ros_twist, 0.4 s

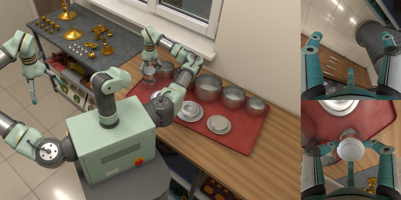R 515 -396 925, 0 1 -100, 65 76 0, 68, tips 0 -42 146, 37 20 146, -37 21 146. L 412 186 1117, 0 0 -100, 0 -100 0, 142, tips 0 82 147, 71 -41 147, -71 -41 147. Base. Camera -542 122 1919, 61 -30 -73, -44 -90 0

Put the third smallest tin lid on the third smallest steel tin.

right_twist: {linear: {x: 0.000, y: 0.001, z: -0.086}, angular: {x: -0.02, y: -0.01, z: 0.00}}
right_gripper: {position: 0.053}
right_thumb: {thumb_x: 0.000, thumb_y: 0.000, thumb_z: 0.000}
right_index: {index_x: 0.000, index_y: 0.000, index_z: 0.000}
right_middle: {middle_x: 0.000, middle_y: 0.000, middle_z: 0.000}
left_twist: {linear: {x: 0.000, y: 0.000, z: 0.000}, angular: {x: 0.00, y: 0.00, z: 0.00}}
left_gripper: {position: 0.142}
left_thumb: {thumb_x: 0.000, thumb_y: 0.000, thumb_z: 0.000}
left_index: {index_x: 0.000, index_y: 0.000, index_z: 0.000}
left_middle: {middle_x: 0.000, middle_y: 0.000, middle_z: 0.000}
cmd_vel: {linear: {x: 0.000, y: 0.000}, angular: {z: 0.000}}
